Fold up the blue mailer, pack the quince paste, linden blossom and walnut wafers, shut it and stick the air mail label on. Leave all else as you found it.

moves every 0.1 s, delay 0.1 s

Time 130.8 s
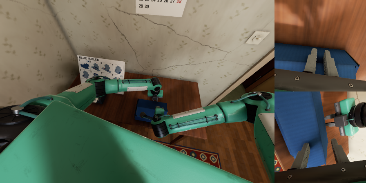C556 R535663323512571569512429570048e614586292 L539691358514599498598486483016e446616336 E522555

R503513509
R503511510
R504509511
R503509511
R503513506
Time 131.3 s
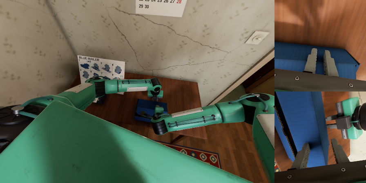C556 R536667328512571569512430570049e614588292 L539691358514599498598486483016e446616336 E522555

R502518500e492509501
R501521496e491511501
R500521496
R501518496
R501514495499500500500
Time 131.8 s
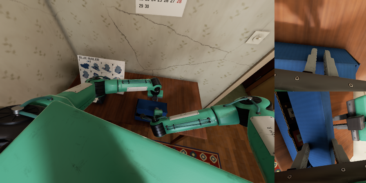C556 R535675326512571570512429570049e611593290 L539691358514599498598486483016e446615336 E522555

R500509490494500501497
R498505483487500503508
R498507484484500503500
R499513487484500503500e500494503
R500518491484500503500
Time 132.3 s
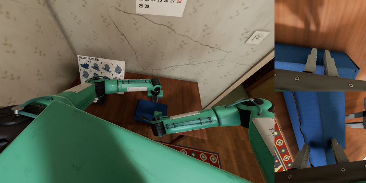C556 R534679319510584554514446583048e613592290 L539691357514599498598486483016e446616336 E522555

R500521493486500503500
R501522496490500502500
R501521498495500501500
R501517499
R501512500
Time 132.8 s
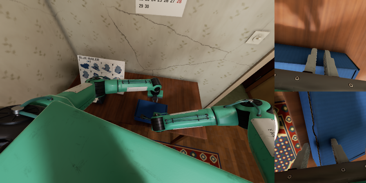C556 R534689316507591541516459590047e612595289 L539691357514599498598486483016e446616336 E522555

R501508500
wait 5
L501502501
hold
hold
R501497500 L502502506500500500520
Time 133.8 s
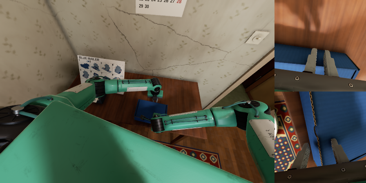C556 R534690317507591542516458589048e612596289 L539691358514599498598486483016e446616336 E522555

R502487500498501501500e502488505 L502498510500501501500
R509475500497504503500e511480503 L500478508502504503500
R519470499495507505500 L493459503504508505500
R535474500492513509500 L476459496506511506500
R548482503489519513500 L459469489506513507500e459478510
